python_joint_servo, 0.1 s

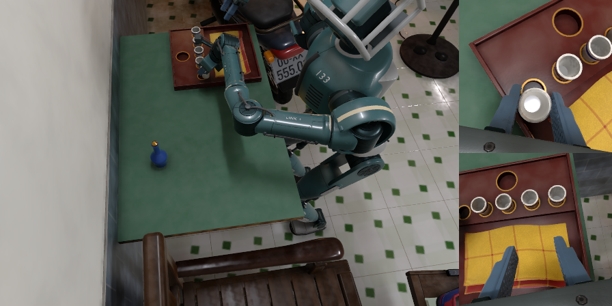R joints 116 115 -93 130 -90 82 10, 329 -446 157, 52 6 -85, 10 -99 0, 46. L joints 86 -16 -90 75 62 -69 -129, 436 -248 69, 38 -36 -85, -70 -71 -1, 36. Torso joints 291. Base. Camera 487 718 1067, -8 -51 -86, -99 14 1
right.servo_j([2.025, 1.998, -1.623, 2.269, -1.573, 1.429, 0.181])
right.gripper.move(0.046)
left.servo_j([1.509, -0.271, -1.569, 1.316, 1.089, -1.211, -2.260])
left.gripper.move(0.036)
torso.move(0.291)
base.move(0.000, 0.000, 0.000)

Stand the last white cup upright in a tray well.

left.servo_j([1.506, -0.290, -1.567, 1.273, 1.094, -1.202, -2.283])
left.gripper.move(0.000)
